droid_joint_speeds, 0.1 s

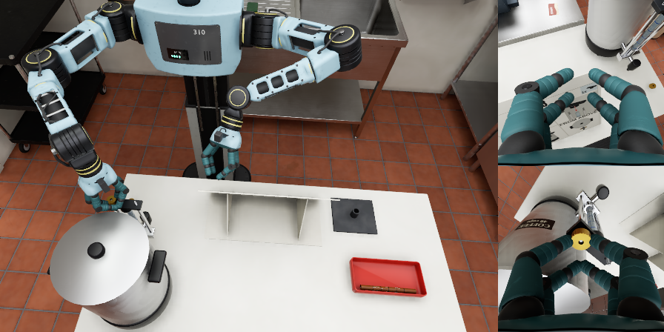R joints 92 30 -87 69 91 -83 -97, 610 -145 1200, 14 14 -98, -73 69 -1, 17, tips 18 -16 130, 19 17 130, -19 5 126, -19 -5 126. L joints 118 53 -125 134 -135 51 -10, 491 117 1197, 66 -25 -71, -35 -94 1, 17, tips 19 17 131, 19 -17 131, -19 -17 131, -19 17 131. Torso joints 899. Base. Camera 1007 218 1984, -57 -1 -82, -5 100 3

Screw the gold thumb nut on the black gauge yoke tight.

[0.22, -0.09, -0.31, 0.06, -0.17, -0.08, 2.36, 0.98, 0.000, 0.000, 0.000, 0.000, 0.000, 0.000, 0.000, 0.000, 0.000, 0.000, 0.000, 0.000, 0.03, 0.00, 0.01, 0.00, 0.05, 0.00, -0.03, 0.84, 0.000, 0.000, 0.000, 0.000, 0.000, 0.000, 0.000, 0.000, 0.000, 0.000, 0.000, 0.000, -0.011, 0.000, 0.000, 0.00]
